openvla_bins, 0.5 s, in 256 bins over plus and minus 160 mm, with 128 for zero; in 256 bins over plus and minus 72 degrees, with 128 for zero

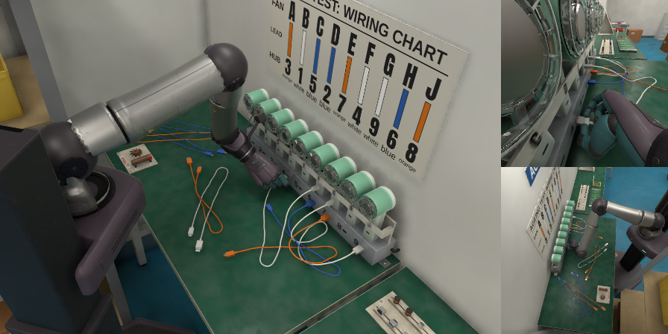R 99 39 1298, 54 41 74, 47 58 -66, 4, tips 15 33 107, 18 59 109, 6 45 63, -10 43 56, -22 41 51. Base. Camera 901, 1 -75 -66

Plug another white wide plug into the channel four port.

131 127 130 129 129 127 0 128 128 128 128 128 128 128 128 128 128 128 128 128 128 128 128 128 128
